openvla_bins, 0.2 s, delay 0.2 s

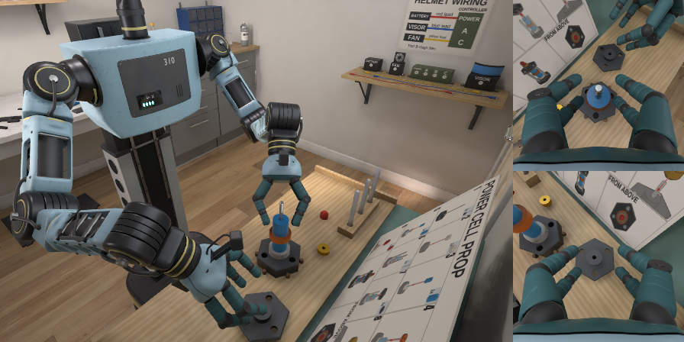R -13 212 489, 66 58 48, 12 55 -83, 52, tips 19 -34 131, 19 34 131, -19 34 131, -19 -34 131. L 51 100 592, -3 98 -18, -100 -2 5, 44, tips 19 30 131, 19 -30 131, -19 -30 131, -19 30 131. Base. Camera 553, -1 -83 -56

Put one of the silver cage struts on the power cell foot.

128 128 128 128 128 128 118 128 128 128 128 128 128 128 128 128 128 128 128 152 109 143 122 135 133 67 128 126 128 128 130 128 128 130 128 128 126 128 128 128 128
